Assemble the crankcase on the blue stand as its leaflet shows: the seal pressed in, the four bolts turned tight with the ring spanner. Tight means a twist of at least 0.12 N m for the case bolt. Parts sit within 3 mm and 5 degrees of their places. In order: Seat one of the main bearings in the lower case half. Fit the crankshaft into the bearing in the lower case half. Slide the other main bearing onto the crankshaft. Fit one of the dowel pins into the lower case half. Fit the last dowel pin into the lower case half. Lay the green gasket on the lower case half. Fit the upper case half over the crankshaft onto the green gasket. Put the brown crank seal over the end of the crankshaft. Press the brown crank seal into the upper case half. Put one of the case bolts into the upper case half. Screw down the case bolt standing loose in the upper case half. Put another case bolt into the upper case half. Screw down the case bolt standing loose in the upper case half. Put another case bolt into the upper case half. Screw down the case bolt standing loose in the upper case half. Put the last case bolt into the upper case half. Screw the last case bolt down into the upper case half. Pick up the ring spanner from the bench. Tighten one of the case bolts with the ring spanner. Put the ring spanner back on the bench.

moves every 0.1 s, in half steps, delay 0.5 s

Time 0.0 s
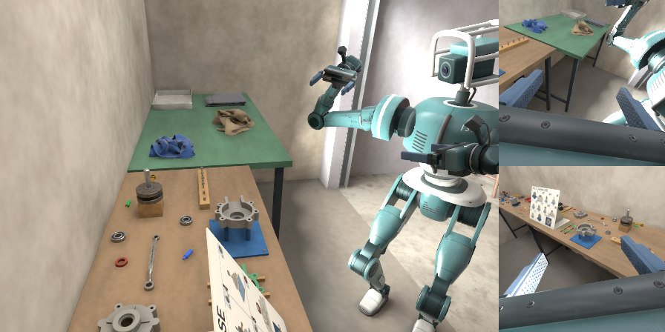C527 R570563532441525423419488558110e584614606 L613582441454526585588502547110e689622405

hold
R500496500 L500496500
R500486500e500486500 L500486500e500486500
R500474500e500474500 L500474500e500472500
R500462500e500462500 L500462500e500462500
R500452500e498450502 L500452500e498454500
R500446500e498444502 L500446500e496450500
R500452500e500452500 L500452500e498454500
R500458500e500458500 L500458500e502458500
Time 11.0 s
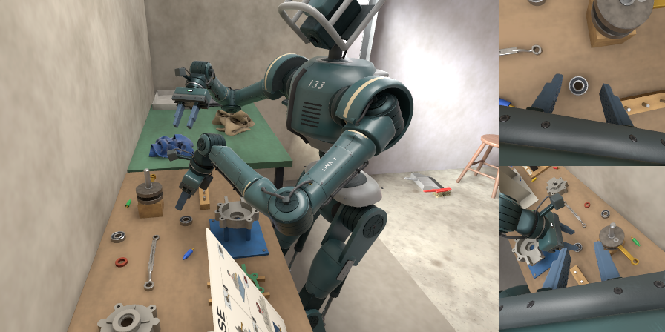C527 R449585483479567429405504532036e482590581 L454634453456590509519500598056e525597390

R464552483513518494500
R484544498
R494524504
hold
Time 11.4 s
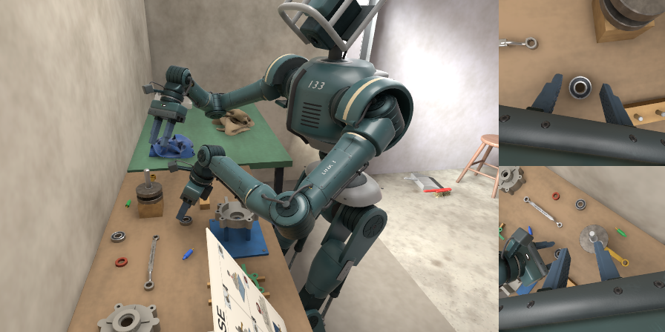C527 R432596470473585454416503554036e468588556 L453641452456590508518500598056e526600391

hold
hold
hold
L504516500
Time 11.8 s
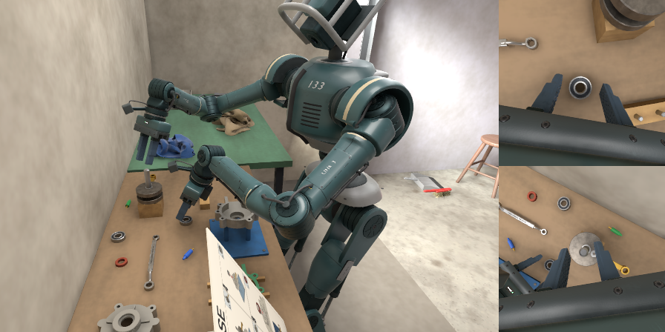C527 R424607465473591468423500564036e465588546 L453641452456590508518500598056e526600391

L506532500500498500500
L506538500
L504530501
L502518501
hold
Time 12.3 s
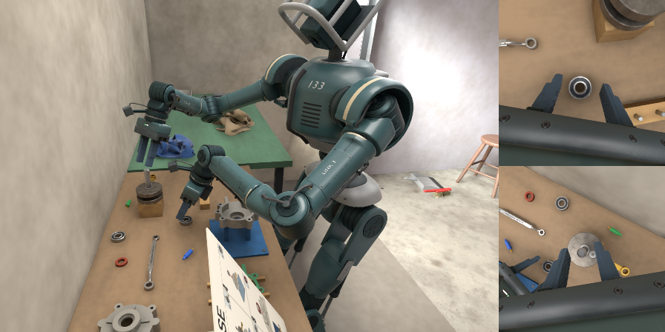C527 R424608466473591468424500565036e466588547 L453641452456590508518500598056e526600391

hold
hold
L500500500501500498460
L500500500501500498460
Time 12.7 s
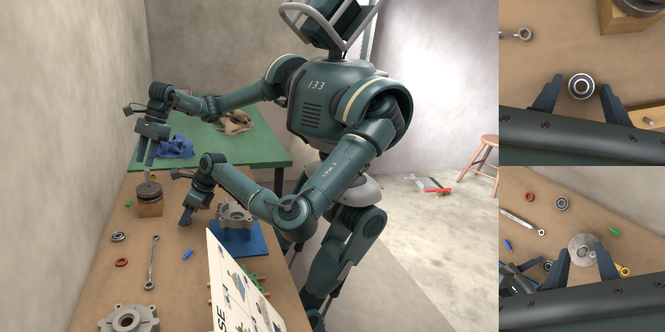C527 R424608466473591468424500565036e466588547 L454647453456590508517500598056e528603392

L500498500500500500460
L500498500500500500460
hold
L498500499
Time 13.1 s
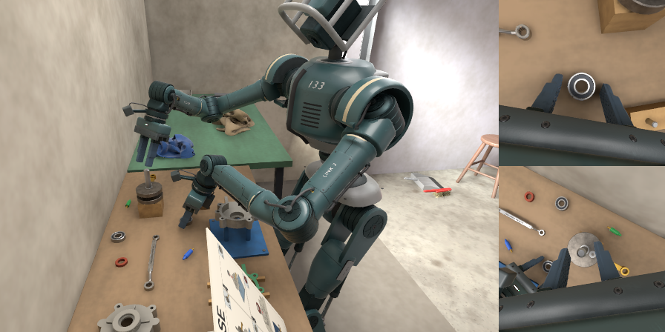C527 R424608466473591468424500565036e466588547 L455648453456590508517500598055e528603392

hold
L500500500
hold
hold
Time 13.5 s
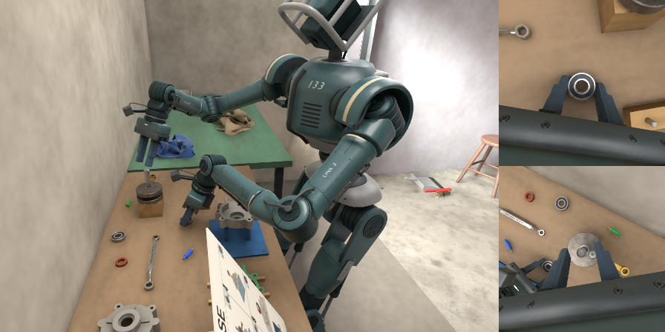C527 R424608466473591468424500565036e466588547 L455648453457590508517500598039e528603392

L501476498
L505448498
L526426489500498500500
L549416479500496500500
L565416472500494500500
L573420469500494500500
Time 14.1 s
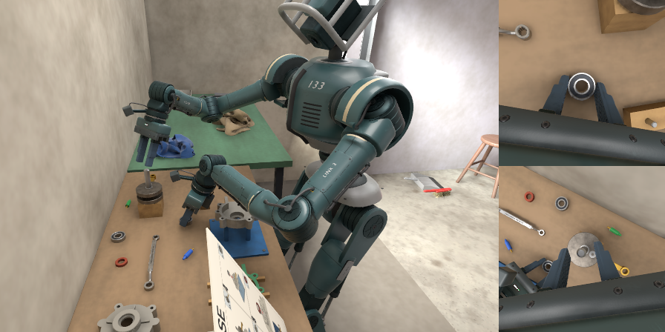C527 R424608466473591468424500565036e466588547 L454648453457590508518500598039e528603392

L586438463500494500500
L594456458500492500500
L602478457499492497500
L599496458499492497500
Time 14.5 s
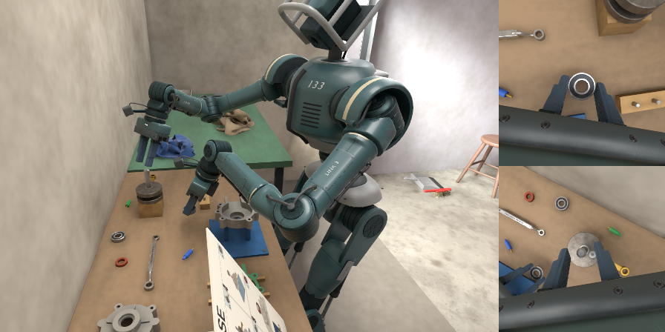C527 R424608466473591467424500565036e466588547 L460634450457590507516500599039e529599387

L575510468
L549518481500496500500
L523514492
L508506497
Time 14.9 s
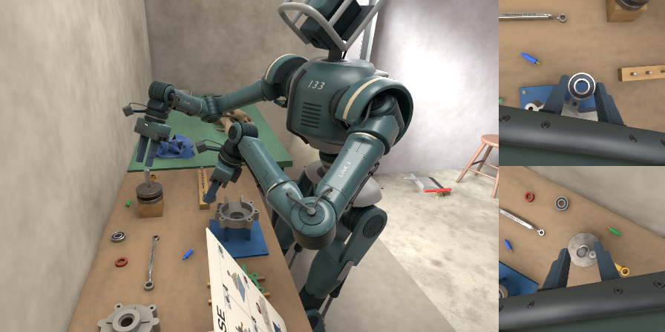C527 R424608466473591467424500565036e466588547 L477621443456589505511500599039e536595377

hold
hold
L502516501
L504530501501500498500
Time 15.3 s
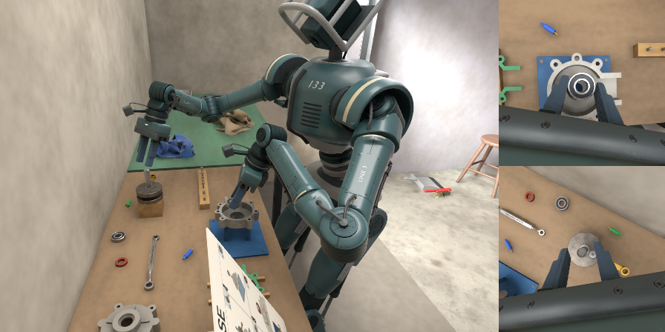C527 R424608466473591468424500565036e466588547 L493622436456590503507500600039e548596369

L504534500
L503530499
L500524500
L500518500
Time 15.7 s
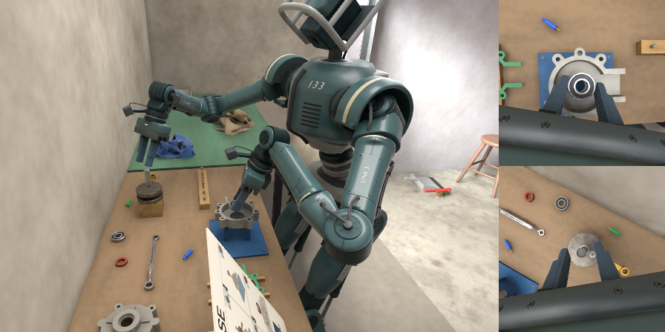C527 R424608466473591468424500565036e466588547 L494622435456590503507500600039e549596369

L500512500
hold
hold
L500504500
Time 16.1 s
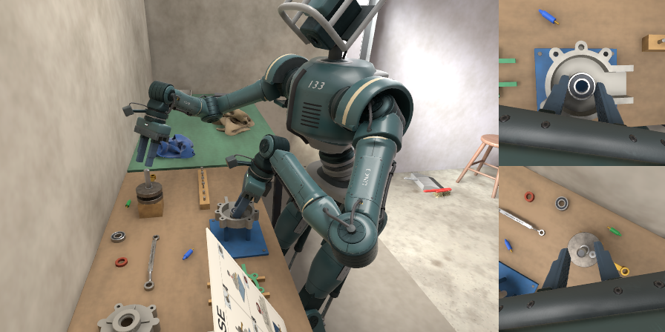C527 R424608466473591468424500565036e466588547 L495629435457590503507499600039e552598369

L500500500499500497510
L500500500498500499508
L500500500500500500500
hold
L500498500
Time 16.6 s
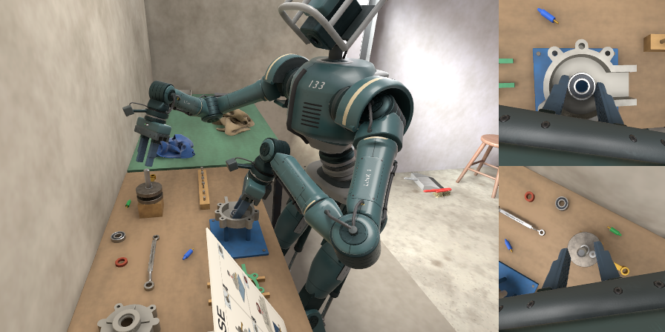C527 R424608466473591467424500565036e466588547 L495630436456590503507499600039e553599369

L500488500500500496500
L500480500500500489475
L500486500497500480500
L500496500497500469500
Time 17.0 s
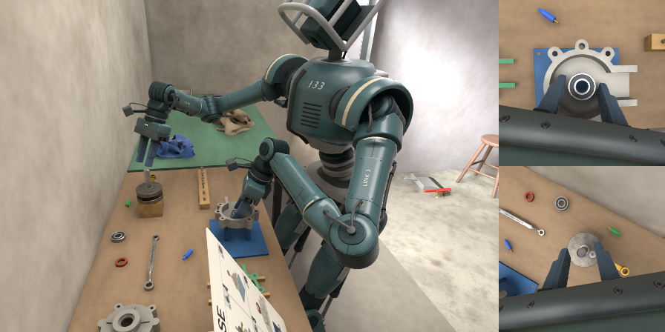C527 R424608466473591468424500565036e466588547 L495630435456590503507500600047e553599369

L502502501497500464500
L502502501498500462500e456480513
L503502499497500464500e456466508
L501502498498500467500e459462505
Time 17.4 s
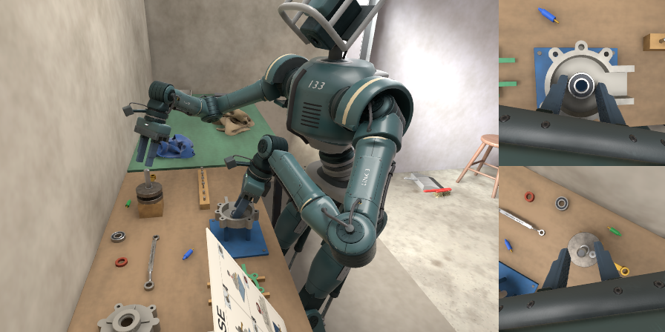C527 R424608466473591468424500565036e466588547 L495628435459591503507499600038e551598370

L502508501498500478500e473474504
L502514501499500487500e487486501
L500518500
L500524500
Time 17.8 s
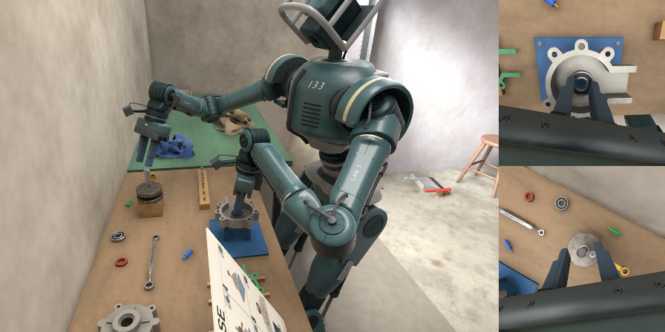C527 R424608466473591468424500565036e466588547 L495628436483598501507500600022e542595373

L500534500
L500540500
L501542498
L501542498
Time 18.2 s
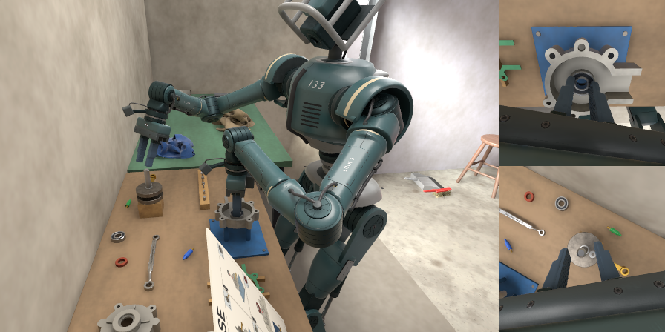C527 R424608466473591468424500565036e466588547 L495629435500600500507500600022e536589374

L501544498
hold
hold
hold
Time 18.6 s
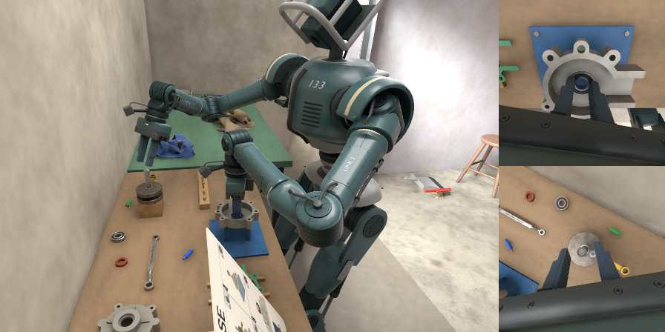C527 R424608466472590467424500565036e466588547 L495631436500600500507500600022e536590374

R495518496 L500522500
R494534493 L499496497501500498534e494480493
R495542491503500499500 L494458493e485444483
R498534495 L483422483500498504500e484418476
R501528496 L463428457498490510500e499422471
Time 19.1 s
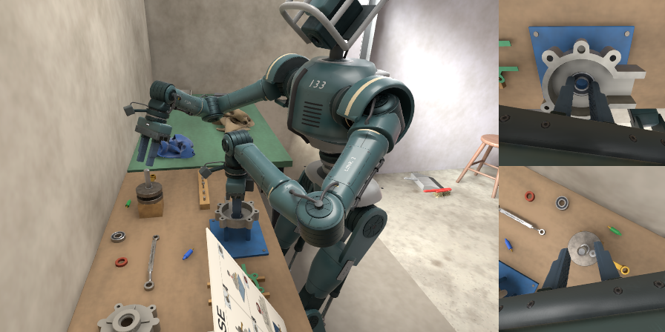C527 R424608466472590467424500565036e466588547 L495631436500600500507500600022e536590374

R500530500 L441458431497484514500e516450472
R498526499 L430480418498482514500
R500522500 L428488417498484516500
R500514500 L429490415496484516500
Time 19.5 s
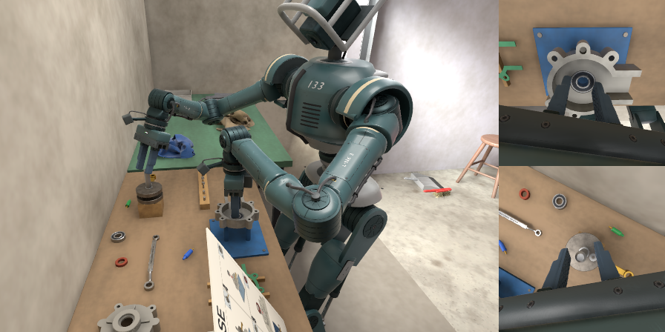C527 R423614465473591468424500565036e466591547 L494626435501600500507500600037e534585372

L429490415496484516500
L427488414498482516500
L427488414497482518500
L428490417495484517500
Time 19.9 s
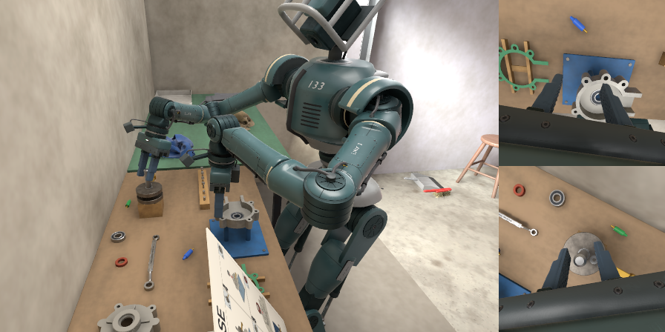C527 R423620464473591468424500565036e468593547 L482617420491600499496501600056e536574367

L428490417496484516500
L428488417498484516500
L428488417498482516500
L430488418496482516500
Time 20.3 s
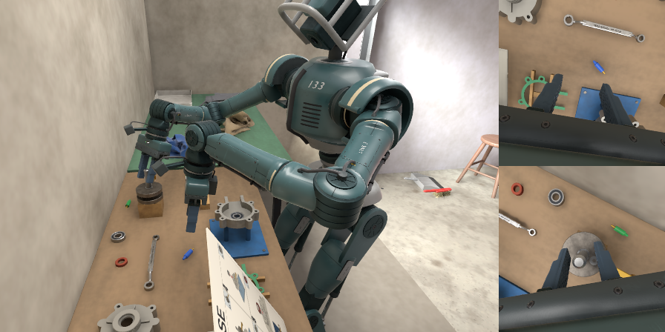C527 R423621465473591468424500565036e468594547 L467615402480598495483502599056e539572364

L433490421496484516500
L446492437497488514500
L461494456498492510500
L480496479
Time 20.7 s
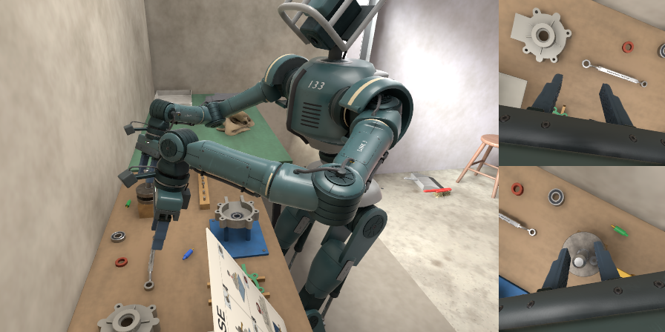C527 R423621465473591468424500565036e468594547 L451612385470595490471501596056e538570365

hold
hold
hold
R500500500500500500464 L500502500
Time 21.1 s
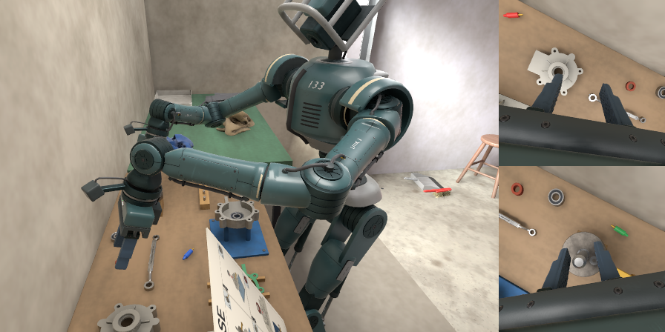C527 R423621464473591468424500565036e468594547 L439610370463592485461500592056e534569368

hold
hold
hold
hold
hold
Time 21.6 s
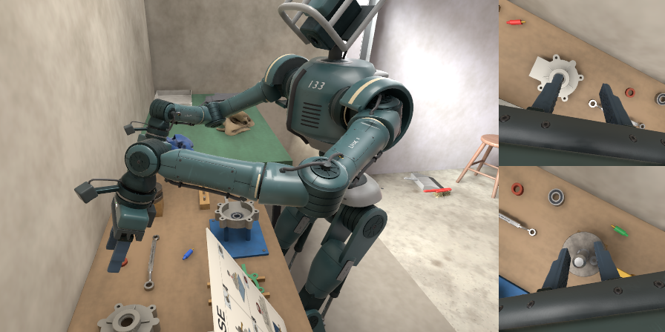C527 R423621465473591468424500565036e468594547 L437610368462591484460500592056e533569368

hold
hold
R499476502
R499450502
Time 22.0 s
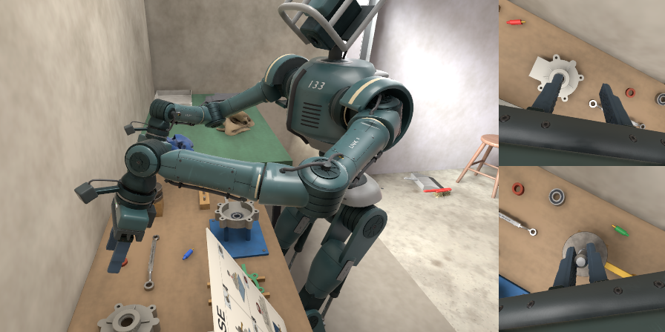C527 R424621464473591468424500565016e468594547 L437610368462591484460500592056e533569368

R500412500
R508390497
R532392485
R561418473
R580448461e498500467
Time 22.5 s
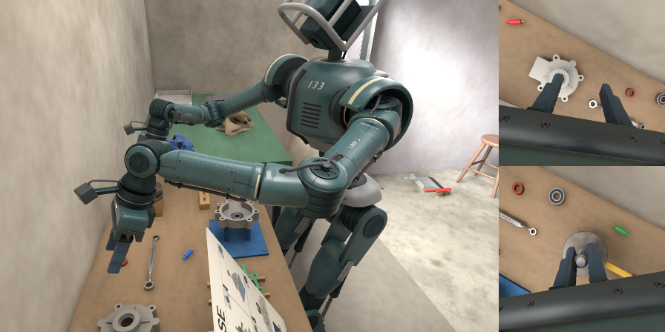C527 R423620465474591469424500565016e468593547 L437610368462591484460500592056e533569368

R590468459e497498469
R593478458e493484475
R593480458e486462477
R593478456e483450472
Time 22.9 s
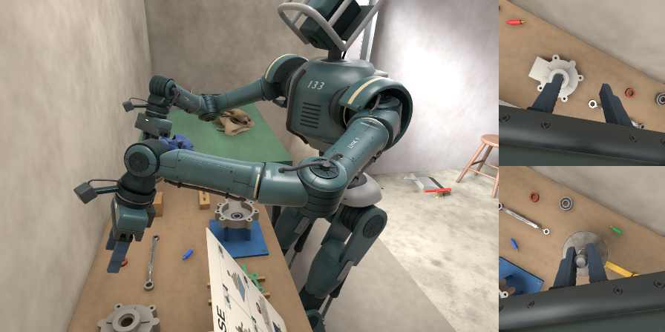C527 R427602463473591469424500565016e464586544 L437610368462591484460500592056e533569368

R594478458500498500500e485450468
R594478460e489452459
R594480460e492448451
R593482458e495440442
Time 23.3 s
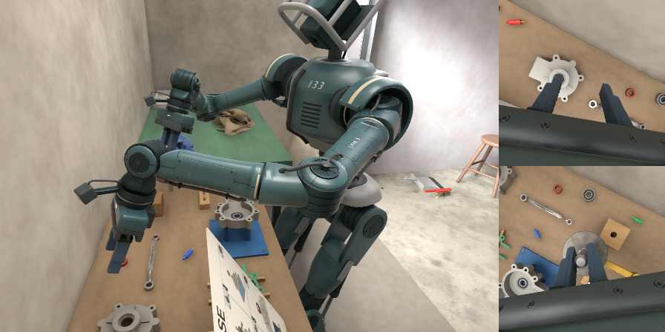C527 R446597454473591469424500565016e463584538 L437610368462591484460500592056e533569368

R593486458e503450434
R592490459e509464430
R588494462e516460429
R568504471502500501500e514470445
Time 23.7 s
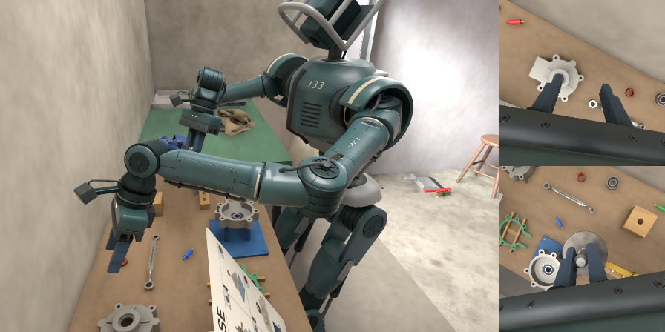C527 R465594445474591468423500564016e460575531 L437610368462591484460500592056e533569368

R542510482e508486469
R517512494e503502488
Re502500494
hold
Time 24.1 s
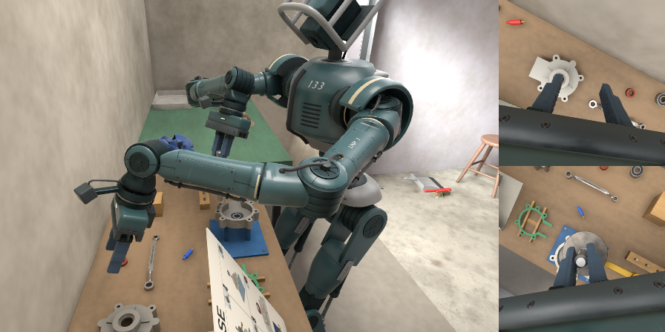C527 R484593437474591468423500564016e461565517 L437610368462591484460500592056e533569368

hold
R507506503501502498500
R512520503503504497500
R512526503
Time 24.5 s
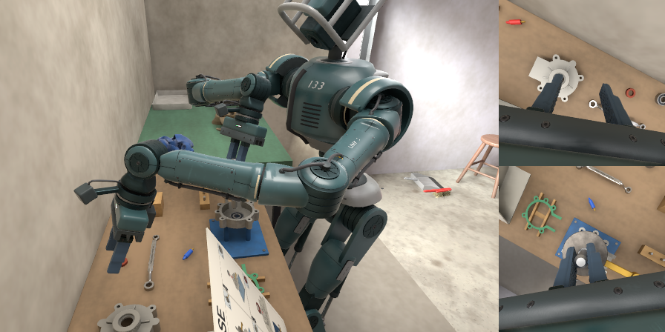C527 R492596433474591469423500564016e463562509 L437610368462591484460500592056e533569368

R506520502
R501518503
R501524503
R502532501
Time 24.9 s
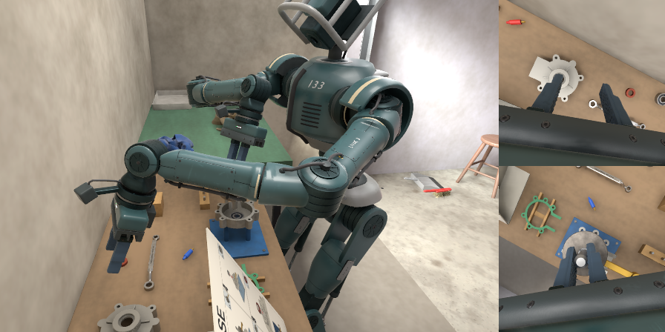C527 R493598433474592469424500565016e463563509 L437610368462591484460500592056e533569368

R502538501
R502532501
R501522503
R502516501
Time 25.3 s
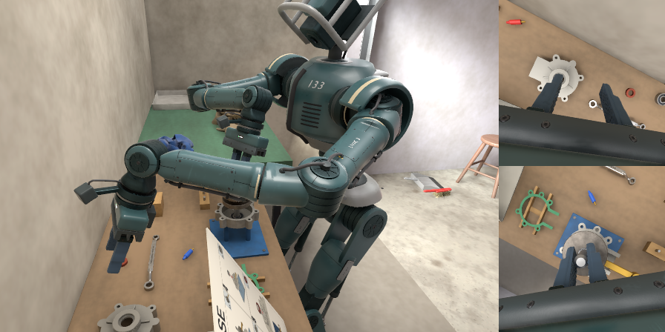C527 R494604433474592470424500566016e464567509 L437610368462591484460500592056e533569368

R502514501
hold
hold
hold
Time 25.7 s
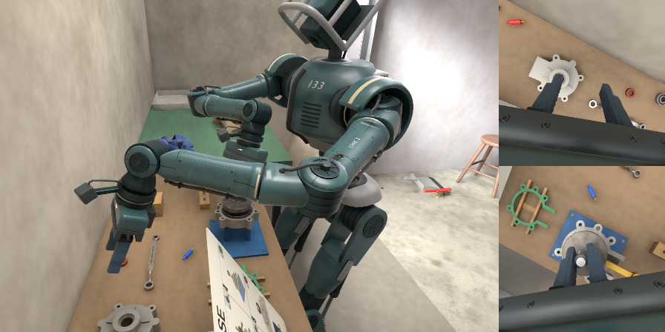C527 R494613433474592470424500566016e464571510 L437610368462591484460500592056e533569368

hold
L493506519499502502500
R500508500501502498518 L482516540499506504500
L470528563498512506500
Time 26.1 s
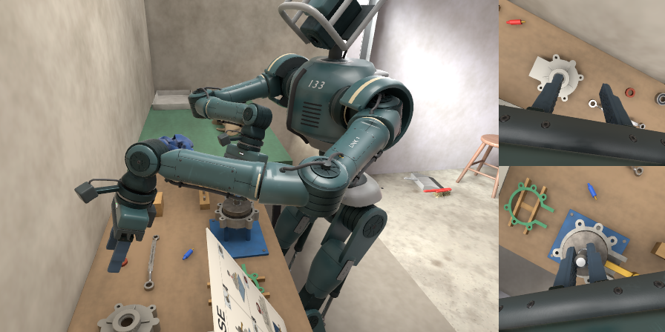C527 R494615433474592470424500566016e464573510 L437610368462591484460500592056e533569368

L464536578500516506500
R500500500 L462538590499518508500
L461536592499516508500
L460538594499518508500
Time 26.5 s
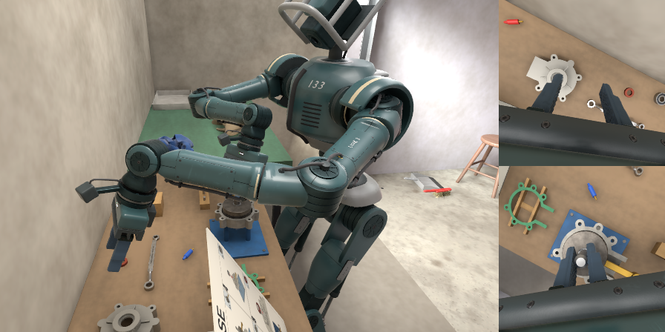C527 R494615433474592470425500566017e464573510 L436611370461591484461499592056e532569369

R500496500 L460538589499518508500
R500478500 L461540592499518508500
R499456502500500500484 L462538590499516508500
R492434514 L461538592497518507500
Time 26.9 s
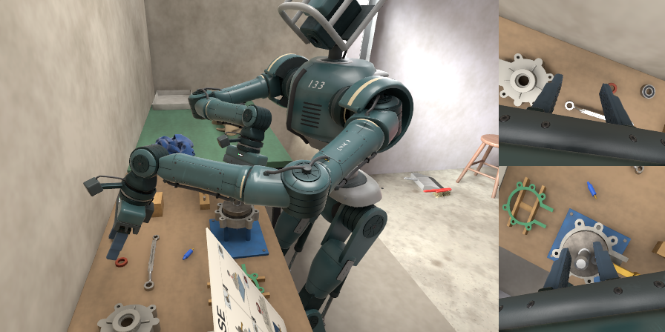C527 R494616433474592471425500566034e464573510 L429618387455588488472499596056e527573374

R485424531500504500500 L462538590499518508500
R470446559500510500500 L462538590499516508500
R459480580500514500500 L464538585499514508500
R452504593499518502500 L473536560498512506500
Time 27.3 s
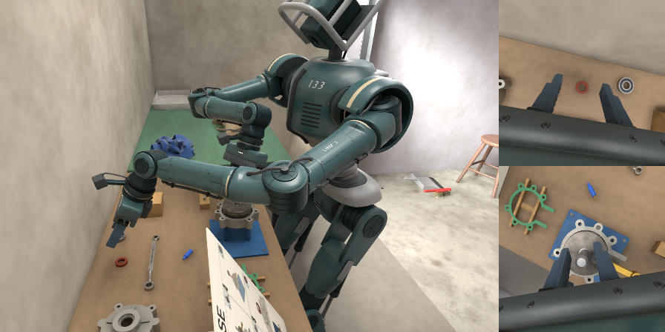C527 R494613433474592471425500566033e464572510 L420626407449586493485498599056e520578383

R451512595499518502500 L487532533499508504500
R452516593500516500500 L496520511
R452518593502516501500
R454516593502516501500e511502612
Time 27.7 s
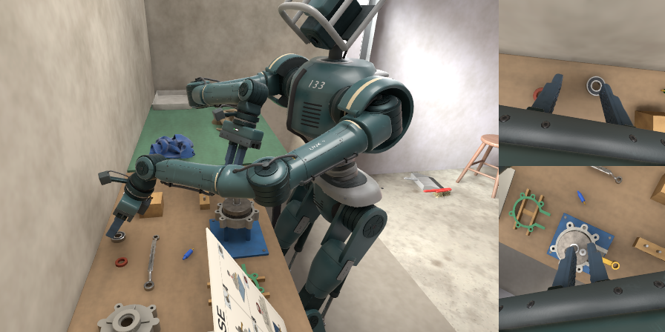C527 R489601442473592472428500570018e462566515 L412635426444583499497499600056e513582396

R453516595500516500500e523498615
R454516593500516500500e531498616
R451516595501518503500e539498611
R454516593501518503500e548496610
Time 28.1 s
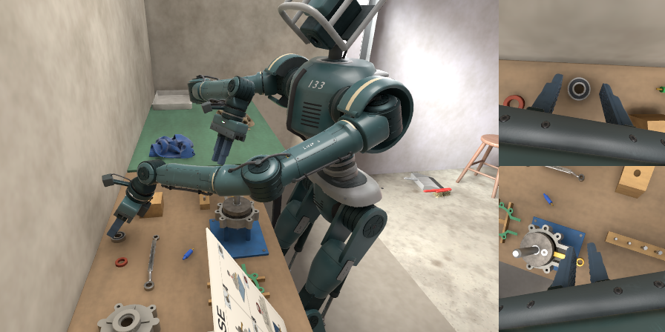C527 R479603462469592474437501578018e459568537 L409640432442581501501500600056e511585405

R457516586500516500500e554494602
R465512570500512500500e548492573
R474508548500508500500e536492551
R488504525e519492523
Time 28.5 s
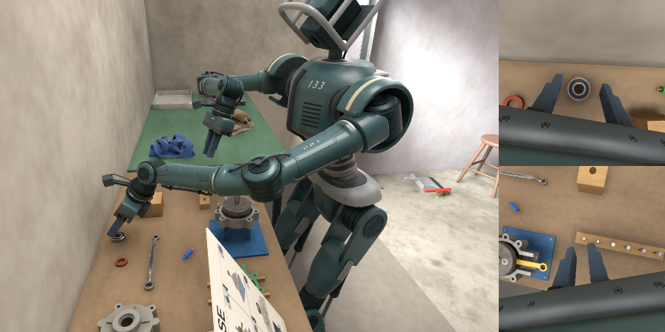C527 R469606482466592478447501585018e463568561 L409640432442581501502500600056e511585405

hold
hold
hold
hold
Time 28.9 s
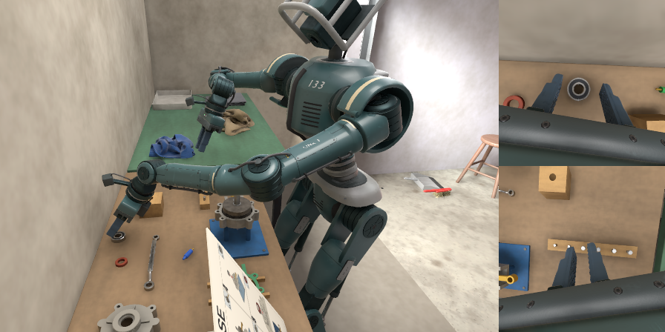C527 R461609498464591482456500590018e474567582 L409640432442581501502500600056e511585405

L502516501
L503532499
L503538499
L501530498
L502518501
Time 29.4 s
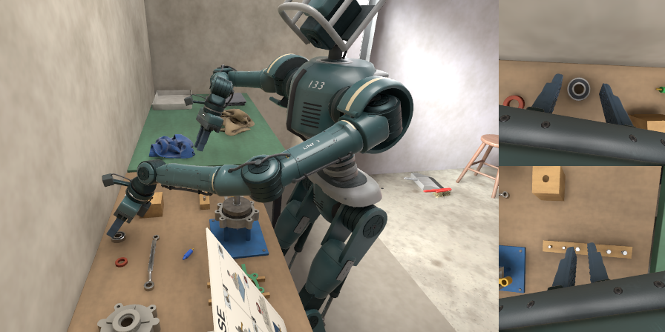C527 R460610500464591482457500590018e476566585 L409640432442581501502500600056e511585405

hold
hold
L500500500
L500500500500500500460
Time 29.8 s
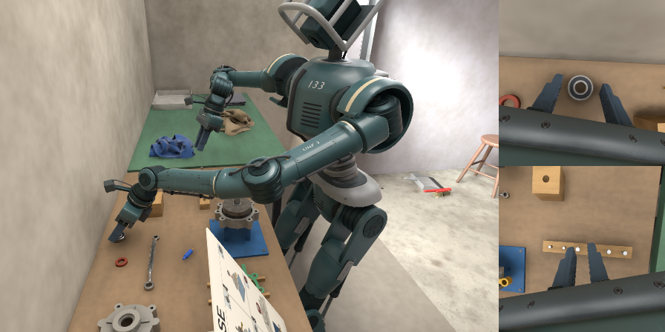C527 R460610500463591482457500590018e476566585 L410645432442581501502500600056e511587406

L500500500500500500460
L500500500500500500460
L500500500500500500460
L500500500500500500490
L500500500500500500490
